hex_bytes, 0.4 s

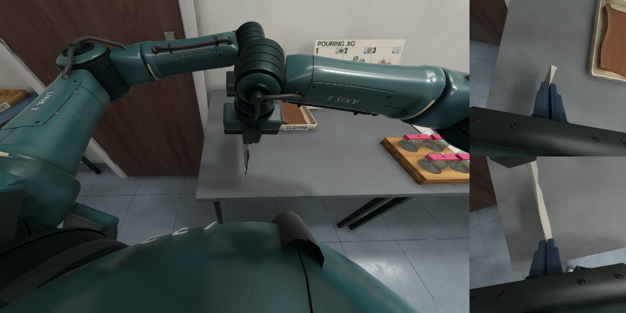R 34 276 303, 0 92 39, 100 0 -1, 2. L 34 275 473, 1 88 47, 100 -1 -1, 2. Base. Head 17 49. Camera 450, 0 75 66, 100 0 0

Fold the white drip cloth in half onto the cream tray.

800800800800800800FFF80780D80E800800800FFF800800800800800
